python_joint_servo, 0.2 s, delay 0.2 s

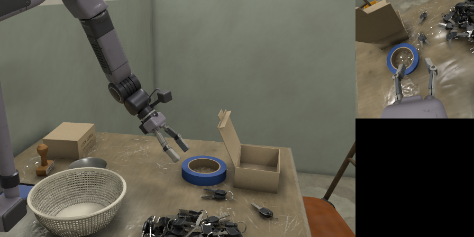R joints 28 65 90 -82 42 -35, 401 -362 77, -12 -69 -71, -98 18 -1, 48. Camera -337 -509 437, 92 19 -35, 20 -98 0
arm.servo_j([0.486, 1.141, 1.579, -1.427, 0.740, -0.603])
arm.gripper.move(0.048)

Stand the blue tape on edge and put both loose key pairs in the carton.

arm.servo_j([0.491, 1.149, 1.570, -1.428, 0.739, -0.606])
